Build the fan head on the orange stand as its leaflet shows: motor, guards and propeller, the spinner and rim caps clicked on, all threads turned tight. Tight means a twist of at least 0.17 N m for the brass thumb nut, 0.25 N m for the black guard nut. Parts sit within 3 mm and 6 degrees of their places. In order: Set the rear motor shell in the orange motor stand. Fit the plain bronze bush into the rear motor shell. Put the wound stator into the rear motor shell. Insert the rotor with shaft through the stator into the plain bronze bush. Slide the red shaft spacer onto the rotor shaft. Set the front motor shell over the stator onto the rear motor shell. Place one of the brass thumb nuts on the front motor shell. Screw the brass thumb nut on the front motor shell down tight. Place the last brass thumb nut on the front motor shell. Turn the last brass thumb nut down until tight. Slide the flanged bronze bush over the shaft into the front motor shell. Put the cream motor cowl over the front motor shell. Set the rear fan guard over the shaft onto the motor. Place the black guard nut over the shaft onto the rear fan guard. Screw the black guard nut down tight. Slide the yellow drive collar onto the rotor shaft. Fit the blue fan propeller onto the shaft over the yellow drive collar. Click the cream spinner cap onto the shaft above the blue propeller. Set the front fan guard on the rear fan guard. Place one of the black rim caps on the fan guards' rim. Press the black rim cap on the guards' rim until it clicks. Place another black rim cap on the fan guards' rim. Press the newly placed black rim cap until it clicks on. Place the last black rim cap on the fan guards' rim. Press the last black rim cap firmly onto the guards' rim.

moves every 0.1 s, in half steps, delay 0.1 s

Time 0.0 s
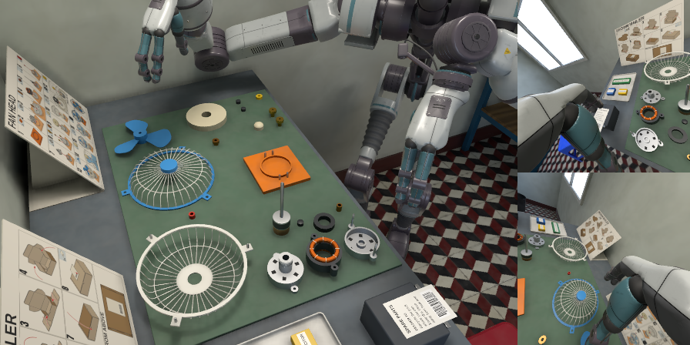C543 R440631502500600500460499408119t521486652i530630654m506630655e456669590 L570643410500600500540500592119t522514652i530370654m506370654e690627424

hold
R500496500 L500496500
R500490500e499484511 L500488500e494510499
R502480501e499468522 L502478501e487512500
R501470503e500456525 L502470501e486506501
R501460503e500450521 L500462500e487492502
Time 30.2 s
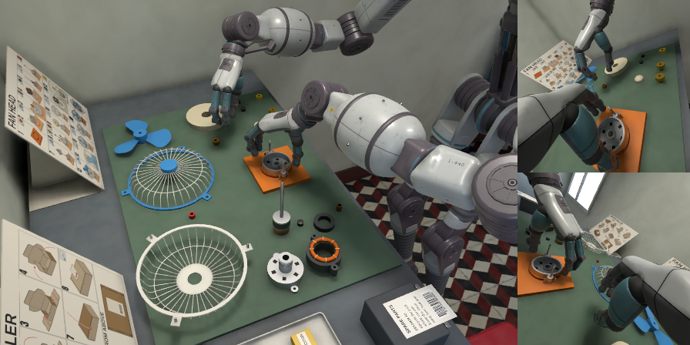C543 R472681515492598481462479410040t521528653i533588655m509588655e575666607 L506691481495600500591504459095t521500653i534385655m509385655e597625375

Lt500510499i492488499m498554464
Lt500512499i492489499m500550446
Li492493498m501529456
Li496498499
Li498500500m501503491
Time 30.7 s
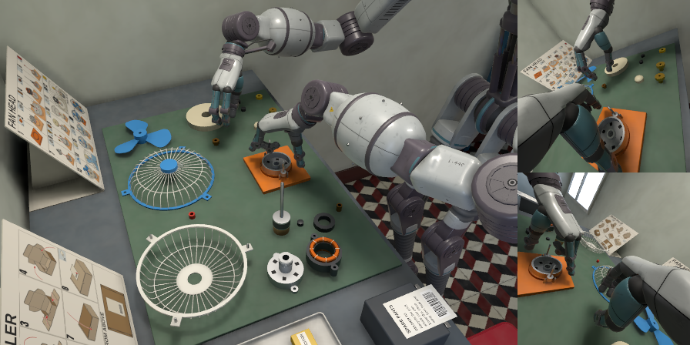C543 R472681515492598481462479410040t521528653i533588655m509588655e575666607 L506691481495600500591504459085t521513652i523370653m508445600e597625375

Lm500500494
L500498500t501494501i500502500
L506486494500504500500t500491501i499504501e499482488
L515474485500508500500t500489501i499506501
L524468472500512500500t500489500i500506500
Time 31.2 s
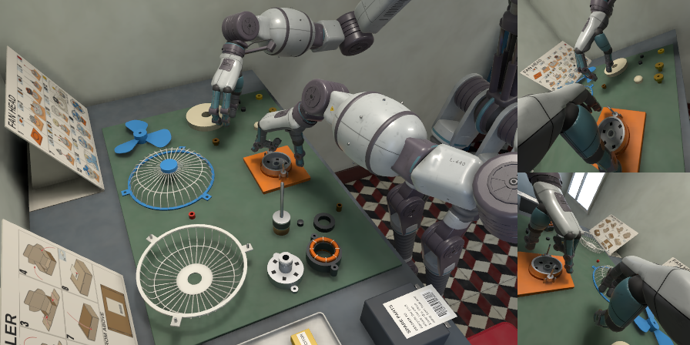C543 R472682515492598481462479410040t521528653i533588655m509588655e575666607 L507689481495600500590504457075t521506653i522377655m508445593e597624374

L533474463500514500500t500489500i500507499
L538478459502518501500t500489500i500507499
L541482456503520499500t500489500i500507499
L541486456501520498500t500489500i500508500e539454453
L541488456501520498500t500489500i500510500e538452454
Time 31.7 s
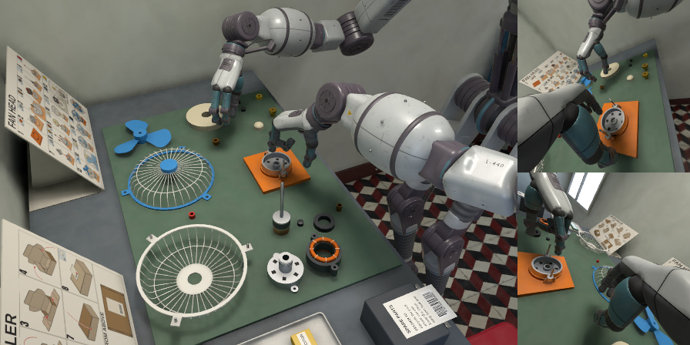C543 R472681515492598481462479410040t521528653i533588655m509588655e575666607 L517683471495600501583505445052t521489653i521389655m508445593e605616364

L540490455503520499500t500490500i500511500e539454457
L541494456503520499500t500491500i500511500
L540494455501520498500t500492500i500511500
L541494454501520498500t500492500i501511500
L541496454503520499500t500492500i501511500
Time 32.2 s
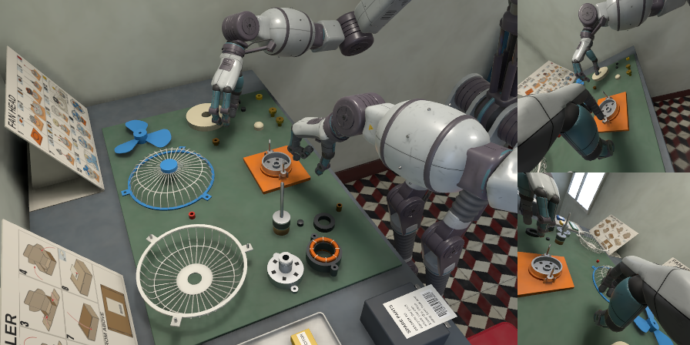C543 R472681515492598481462479410040t521528653i533588655m509588655e575666607 L527681460495600503572506431029t521475653i522406655m508445593e616605353

L542498455503522499500t500492500i501511500
L541500456501522498500t500498499i500504499m500500499
L541502456501520498500t500501500i500501500m500501500e535460478
L541506456501520498500t500499500i500502500
L539508457501520498500t500499500i500501500
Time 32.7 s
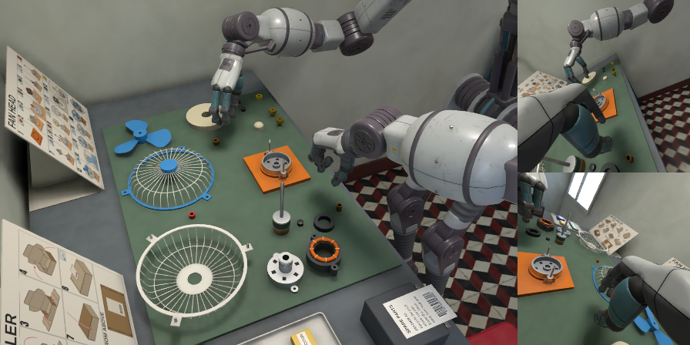C543 R472681515492598481462479410040t521528653i533588655m509588655e575666607 L538681449495600505559507419018t521469653i523416654m508446593e627595346

L532514465501516498500t501491498i501509498m500500497
L526518473501512498500t500498500i500501500m500499500
L513514484t500498500i500502500
Lt501493499i501506499m500500498
Lt500502501i500498501m500500501
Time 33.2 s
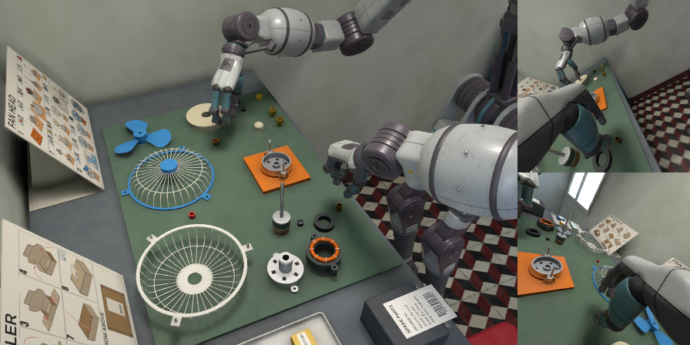C543 R472681515492598481462479410040t521528653i533588655m509588655e575666607 L545684442496600506550508414011t522464653i523420654m508445592e635592343

Lt500496499i500503499m500500499
Lt499504501i499495501m500500502
hold
hold
L500514500
L502528501t500501500
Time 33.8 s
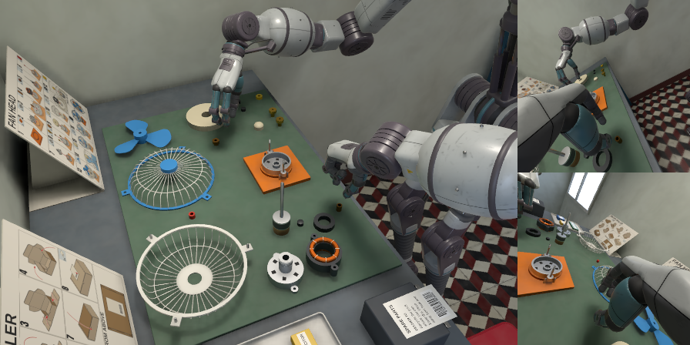C543 R472681515492598481462479410040t521528653i533588655m509588655e575666607 L545684443496600506550507414011t521464653i523419655m509446593e635592343

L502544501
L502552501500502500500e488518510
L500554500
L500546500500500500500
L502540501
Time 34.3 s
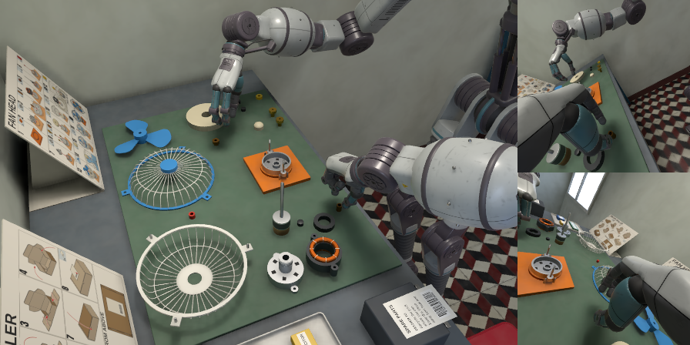C543 R472681515492598481462479410040t521528653i533588655m509588655e575666607 L545694443496600506549507413012t521465653i523419655m509446593e632596345

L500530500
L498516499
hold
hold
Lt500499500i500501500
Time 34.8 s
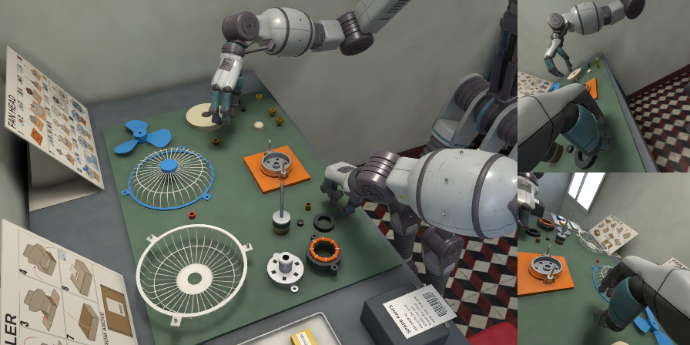C543 R472681515492598481462479410040t521528653i533588655m509588655e575666607 L545701443497600506549507413012t521465653i523419655m509446593e632599346

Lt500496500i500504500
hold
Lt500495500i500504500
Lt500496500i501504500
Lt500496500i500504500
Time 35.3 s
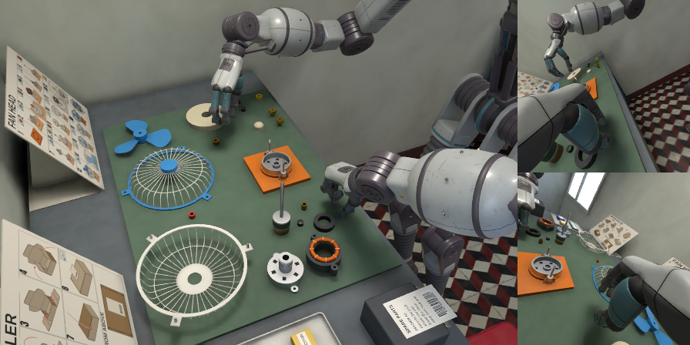C543 R472681515492598481462479410040t521528653i533588655m509588655e575666607 L545701443497600506549507413008t521462653i523423655m508446593e632599346

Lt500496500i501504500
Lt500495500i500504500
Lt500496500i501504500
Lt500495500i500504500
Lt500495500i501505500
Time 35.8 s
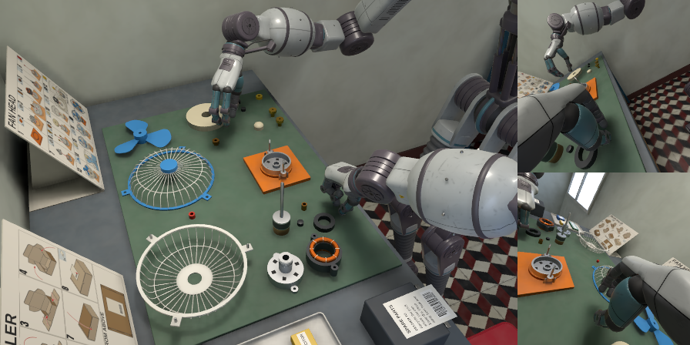C543 R472681515492598481462479410040t521528653i533588655m509588655e575666607 L545701443497600506549507413000t522456653i524429655m508446593e632599346

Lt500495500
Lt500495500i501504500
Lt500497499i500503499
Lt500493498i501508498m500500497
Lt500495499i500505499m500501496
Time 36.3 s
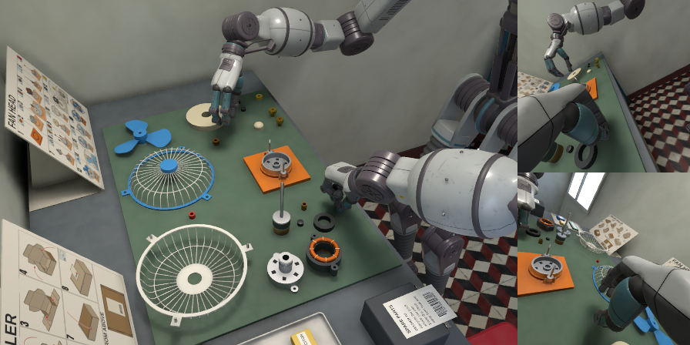C543 R472681515492598481462479410040t521528653i533588655m509588655e575666607 L545701443497600506549507413000t522451654i525433655m508446593e632599346

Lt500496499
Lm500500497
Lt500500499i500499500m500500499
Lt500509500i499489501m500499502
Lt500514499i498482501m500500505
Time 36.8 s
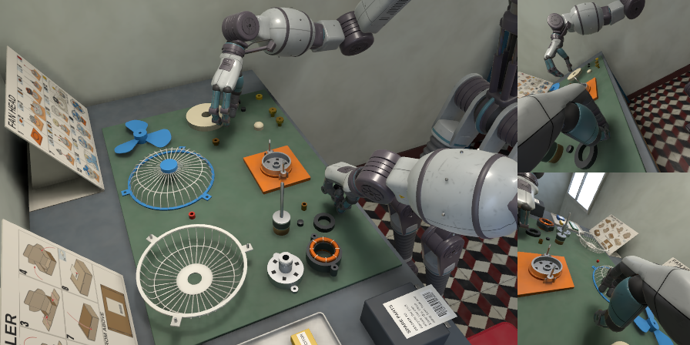C543 R472681515492598481462479410040t521528653i533588655m509588655e575666607 L545701443497600506549507413000t521451654i525435655m509446588e632599346

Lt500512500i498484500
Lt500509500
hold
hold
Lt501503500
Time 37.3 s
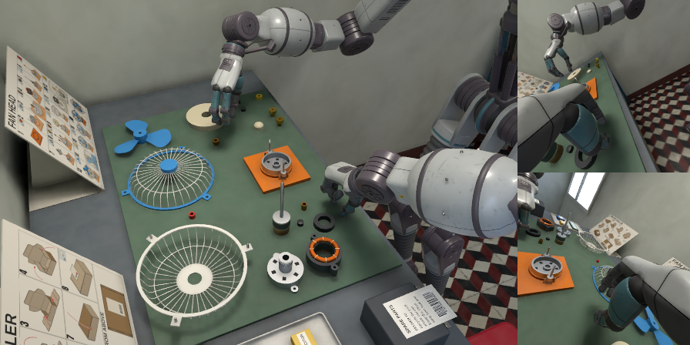C543 R472681515492598481462479410040t521528653i533588655m509588655e575666607 L545701443497600506549507413012t521465653i523419655m509446593e632599346

hold
L500498500
L501482498
L501464498t500500501
L500440500t500498500
L501430503e508464489
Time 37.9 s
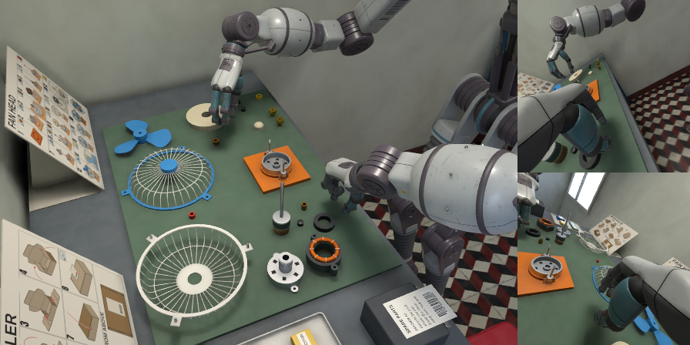C543 R472681515492598481462479410040t521528653i533588655m509588655e575666607 L545696442496600506549507413015t522467653i523419655m509446593e633598346

L500436500e506464489
L500454500t499499500
L500478500
L500490500
hold
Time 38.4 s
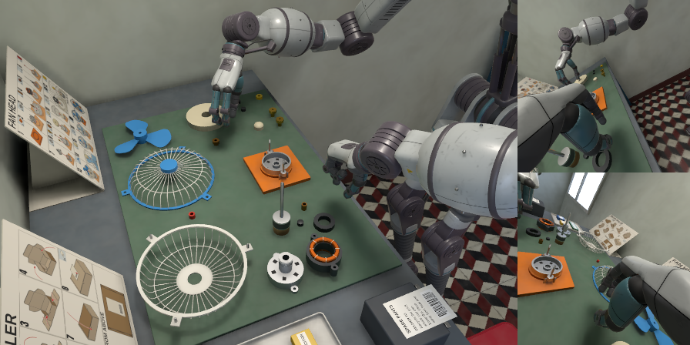C543 R472681515492598481462479410040t521528653i533588655m509588655e575666607 L545684443496600506549507413012t521465653i523419655m509446593e634591344

hold
L485498503500504500500
L469496504500510500500
L445496505500518500500
L429496505500524500500
L423496509500526500500
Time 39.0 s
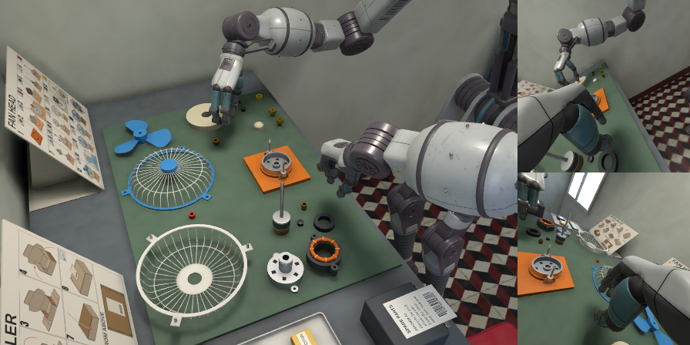C543 R472681515492598481462479410040t521528653i533588655m509588655e575666607 L539683443497600506543507410012t521465653i523419655m509446593e629592345

L428498507500524500500e429514530
L445504505500518500500e445512527
L464508504500512500500e462510520
L483506502
hold
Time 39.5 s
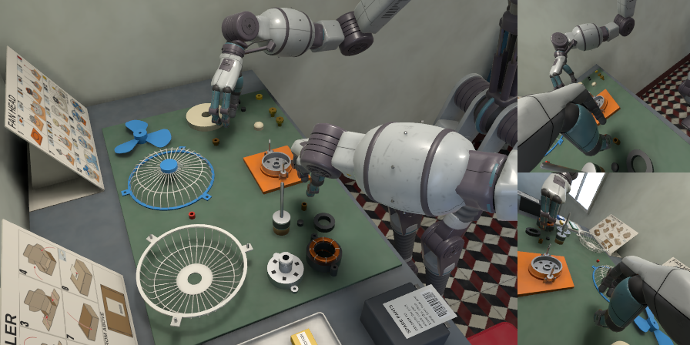C543 R472681515492598481462479410040t521528653i533588655m509588655e575666607 L524683444498600507526507404012t521465653i523419655m509446593e614596352

hold
hold
L498514499
L498528499
L499546497
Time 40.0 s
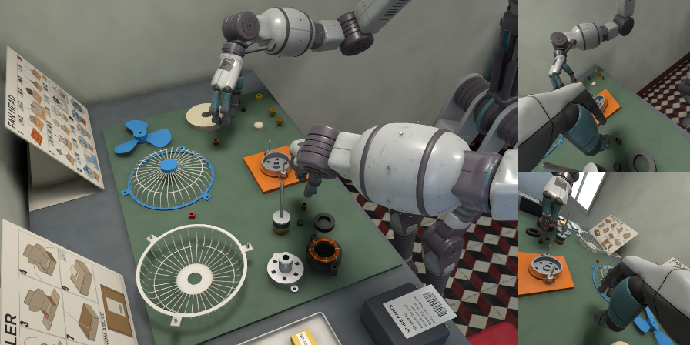C543 R472681515492598481462479410040t521528653i533588655m509588655e575666607 L523684444498600507526507404012t521465653i523419655m509446593e613596352

L499552497
L499554497
L500546500e494520511
L500536500e494514508
L499528502e496512507
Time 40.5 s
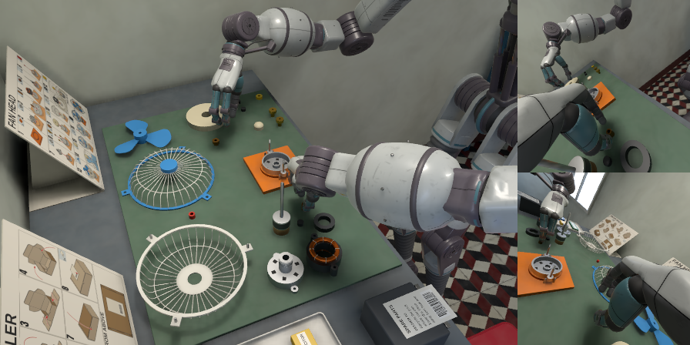C543 R472681515492598481462479410040t521528653i533588655m509588655e575666607 L523697444499600507526507404012t521465653i523419655m509446593e612603355

L502520501e498510504
hold
hold
Lt500498500i500504500
Lt501495500i501507500
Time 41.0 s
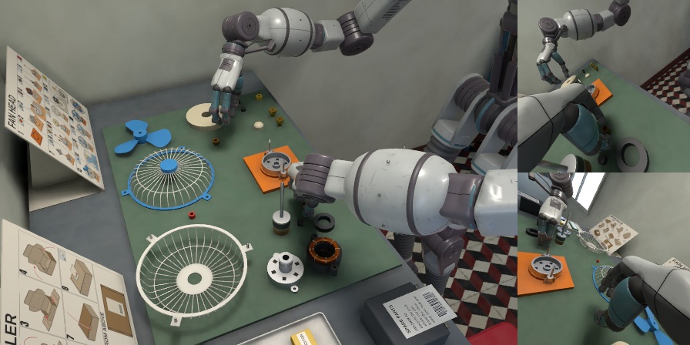C543 R472681515492598481462479410040t521528653i533588655m509588655e575666607 L523700444498600507526507404012t521465653i523419655m509446593e612605355

Lt500495500i501507500
Lt500496500i501507500
Lt500496500i501507500
Lt500496500i501507500
Lt500499500i500504499
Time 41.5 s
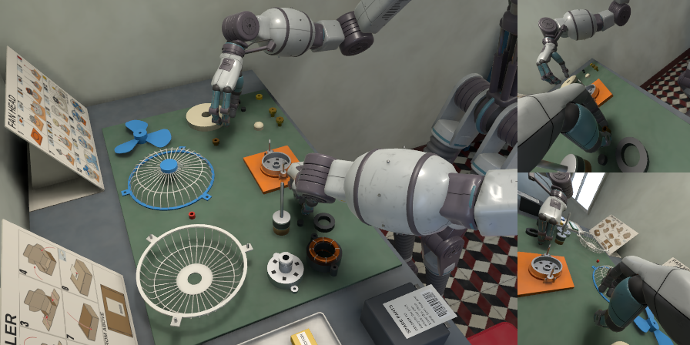C543 R472681515492598481462479410040t521528653i533588655m509588655e575666607 L523700444498600507526507404002t521459653i524428656m509446593e612605355

Lt500495498i501507497m500500498
Lt501491497i502510496m500501496
Lt501488496i502510496
Li501511497m500500496
Lm500500496
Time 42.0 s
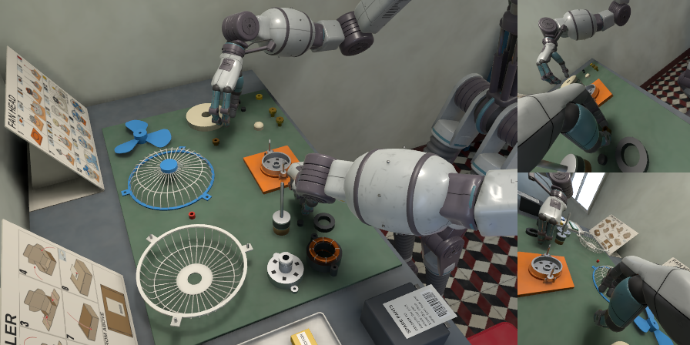C543 R472681515492598481462479410040t521528653i533588655m509588655e575666607 L523701444498600507526507404000t521459653i525430655m509447589e612605355

Lt501493499i501508498m500500496
Lt501496499i501506498m500500496
Lm500500497
L500498500i501505498m500499498
L499482502
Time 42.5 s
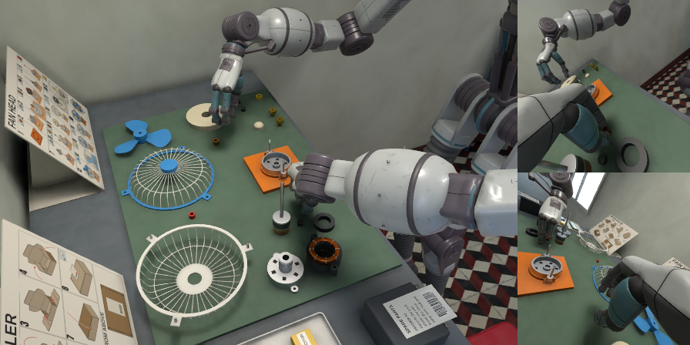C543 R472681515492598481462479410040t521528653i533588655m509588655e575666607 L523700444498600507526507404001t521459653i524430655m509446583e612605355

L497466505500496500500
L492454514500486500500
L490454527500476500500
L486456535500468500500t502494499e485456494
L485462542500464500500t502493498i501507498m500499499
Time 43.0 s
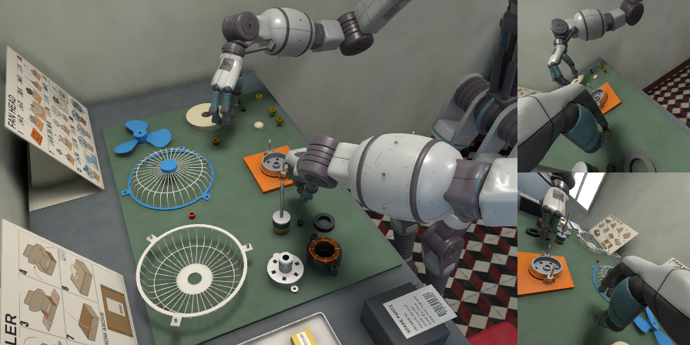C543 R472681515492598481462479410040t521528653i533588655m509588655e575666607 L521691447497600506537507407001t521459653i524430655m509446583e612600354

L484468543500462500500t502492498i501508498m500499498
L484474543500462500500t501491498m500499497
L484476543500460500500t501490498i501510497
L484478543500460500500t501489497i502511496
L484480543501462503500m500500499
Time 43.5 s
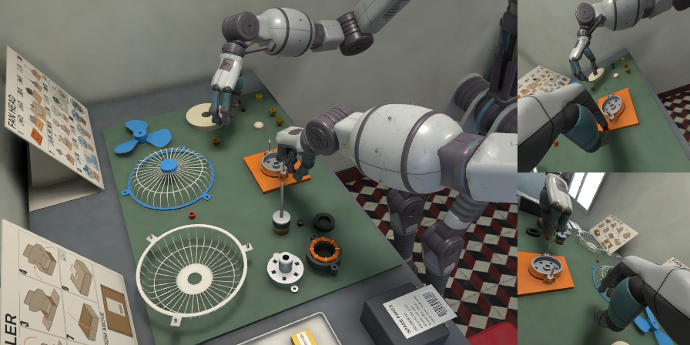C543 R472681515492598481462479410040t521528653i533588655m509588655e575666607 L516684458496600505566506425001t522458653i524430655m509444580e606593355

L483486541501462503500
L483488541499460502500
L483492541500460500500e483556532
L482496542499460502500
L482502542499460502500
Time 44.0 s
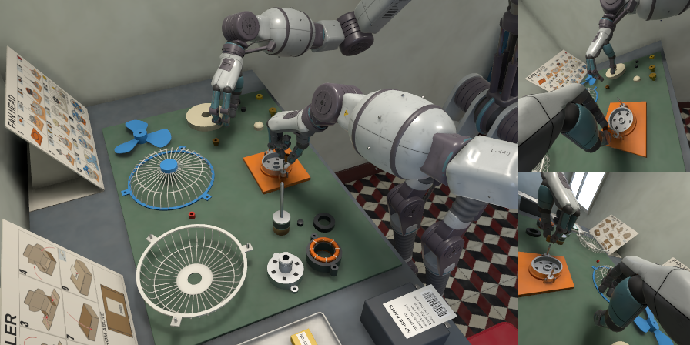C543 R472681515492598481462479410040t521528653i533588655m509588655e575666607 L512680469495600504587507451000t522458653i524430655m509444579e603606360

L484510543499460502500
L485518542499462502500
L486536535497466501500e475558555
L488552530498472499500e483554550
L494556520498484499500e493544535
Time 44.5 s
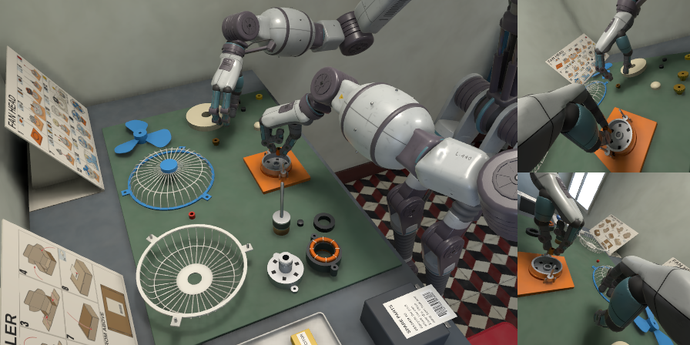C543 R472681515492598481462479410040t521528653i533588655m509588655e575666607 L507685479493600502598507481000t521458653i525430655m509444579e597621372

L499546506e503532520
L501526498499498502500t501491497i501509497e505514507
Lt502495499i501506499
Lt501496499i500505499m500500501
L500502500m500500502
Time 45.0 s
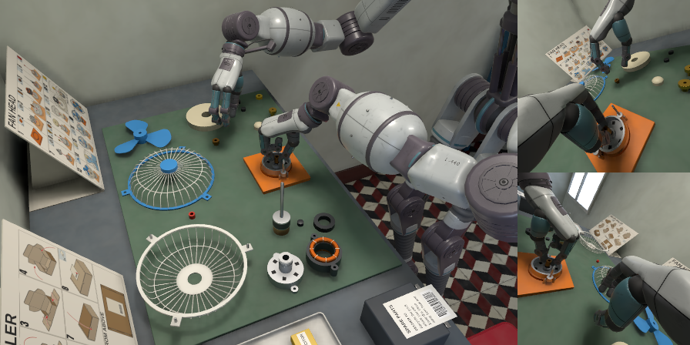C543 R472681515492598481462479410040t521528653i533588655m509588655e575666607 L506693480493600501599507486001t522459653i524429656m509444579e596627377

Li501505498m500501503
hold
L500502500
L498508499499500502500
L498510499
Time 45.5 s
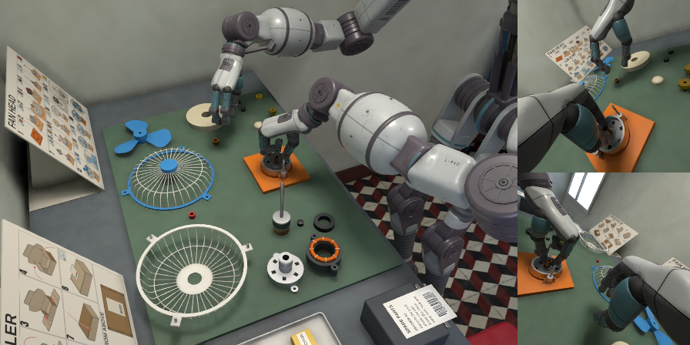C543 R472681515492598481462479410040t521528653i533588655m509588655e575666607 L506693480493600501599507486001t522459653i524429655m509445582e596627377

L498508499
hold
L500502500
hold
hold
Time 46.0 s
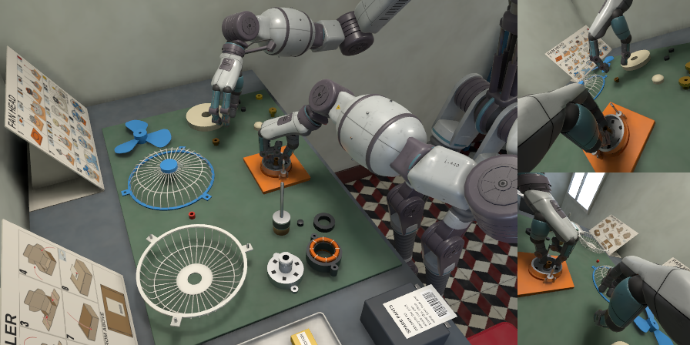C543 R472681515492598481462479410040t521528653i533588655m509588655e575666607 L506695480492600501599508486001t522459653i524429655m509445582e597628378

hold
L499500502
hold
L499500502
hold
L498500499
hold
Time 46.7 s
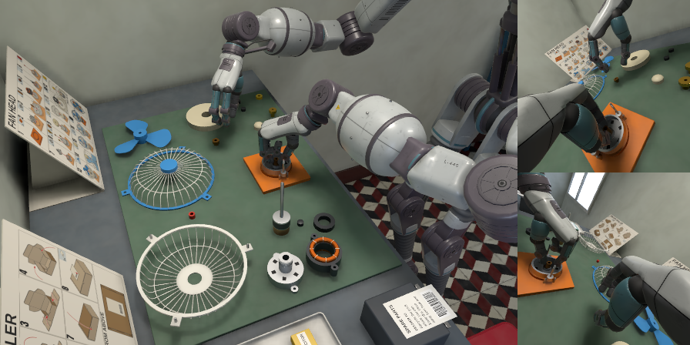C543 R472681515492598481462479410040t521528653i533588655m509588655e575666607 L506695480492600501599508486001t522459653i524429655m509445582e597628378

L499500497
hold
L501500498
L503500499
L502500501
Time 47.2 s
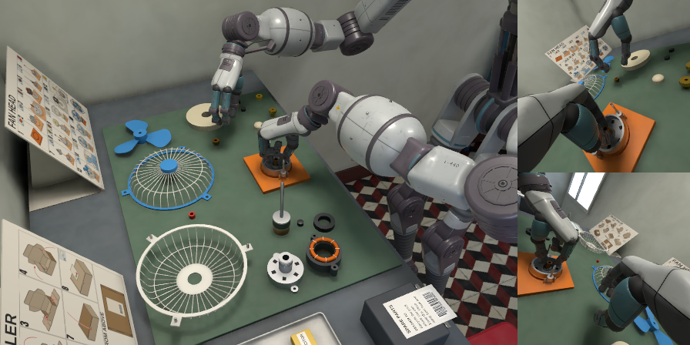C543 R472681515492598481462479410040t521528653i533588655m509588655e575666607 L506695480492600501599508486001t522459653i524430655m509445582e597628378

L501500503
hold
hold
L498500499
L498502499
L498504499
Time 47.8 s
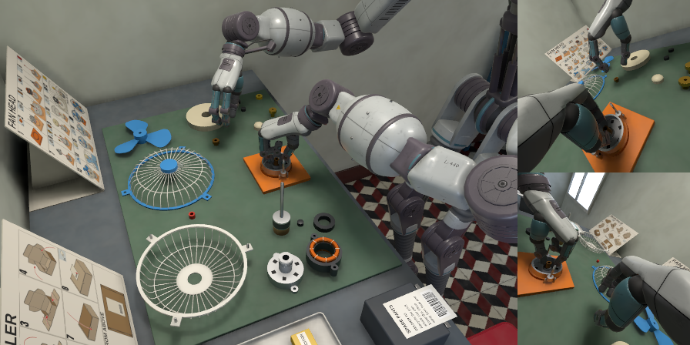C543 R472681515492598481462479410040t521528653i533588655m509588655e575666607 L506695480492600501599508486001t522459653i524429655m509445582e597628378

L500504500
hold
hold
Lt500496499i500504499
Lt500499500i500501500
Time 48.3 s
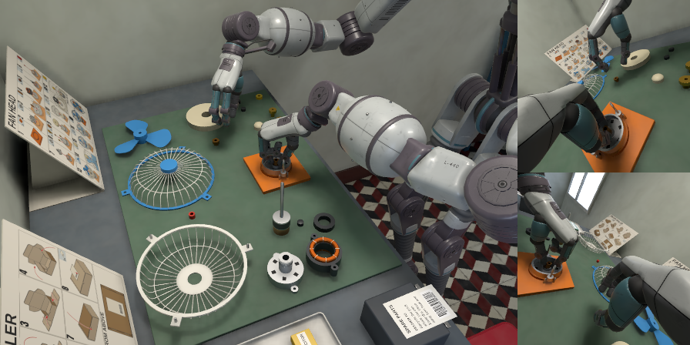C543 R472681515492598481462479410040t521528653i533588655m509588655e575666607 L506695480492600501599508486001t522459653i524429655m509445582e597629378

Lt500501500i500499500
hold
Lt500501500i500499500
Lt500501500i500499500
Lt500503500i499497500
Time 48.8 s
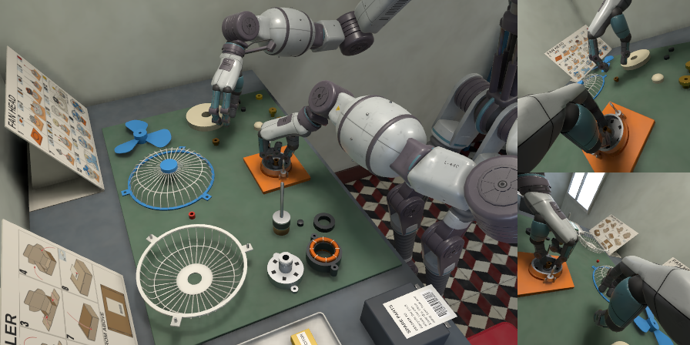C543 R472681515492598481462479410040t521528653i533588655m509588655e575666607 L506695480492600501599508486003t522460653i524428655m509445582e597629378

Lt500505500i499494500m500500503
Lt500503500i499494500m500499505
Lt500501500m500499505
Lt500499500m500499504
Lt500498500
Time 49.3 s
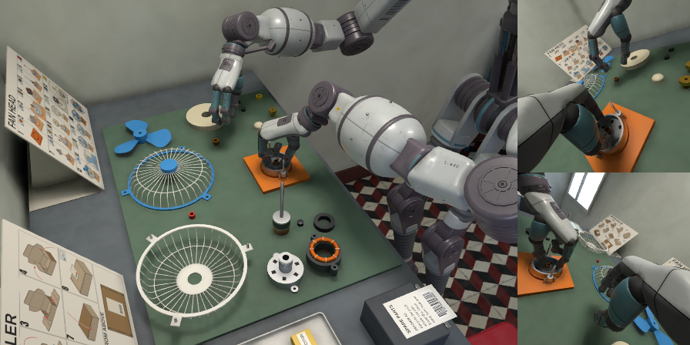C543 R472681515492598481462479410040t521528653i533588655m509588655e575666607 L506695480492600501599508486011t522464653i523422655m509445587e597629378

Lm500500503
Lt500499500
Lm500500502
Lm500500502
hold
L500498500m500501501
L500490500m500501501
L500480500
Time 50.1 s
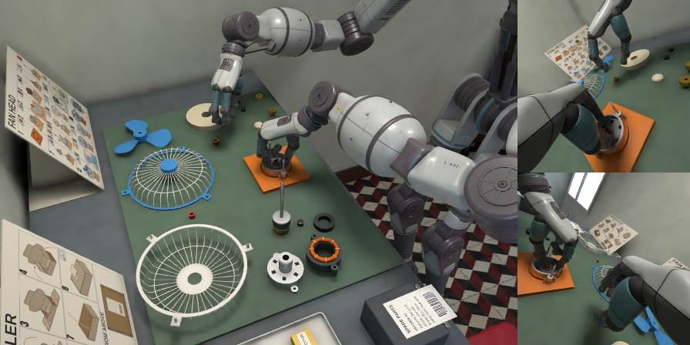C543 R472681515492598481462479410040t521528653i533588655m509588655e575666607 L506695480492600501599508486009t522463653i523421655m509445592e597629378

L500476500
L500478500
hold
L500496500
hold
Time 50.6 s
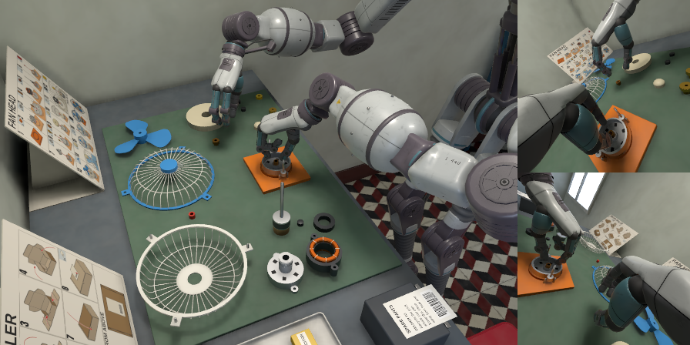C543 R472681515492598481462479410040t521528653i533588655m509588655e575666607 L506691480492600501599508486009t522463653i523421655m509446593e596627377

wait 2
Lt499505501i500492501m499500505
Lt499521503i502476503m498494527
Lt500535502i506463501m498466552
Lt501539499i506465499m501438553
Lt501532495i504473495m502438532
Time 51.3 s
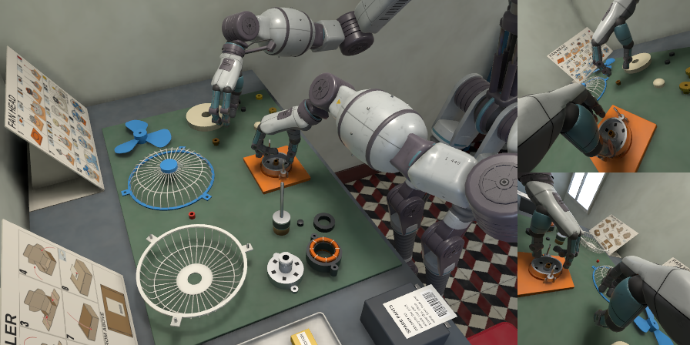C543 R472681515492598481462479410040t521528653i533588655m509588655e575666607 L506691480492600501599508486058t521489656i527391658m508429635e596627377

Lt500519496i506485497m501458510
Lm501479500
hold
hold
L505486487500502500500t500498501i500504501m500502500
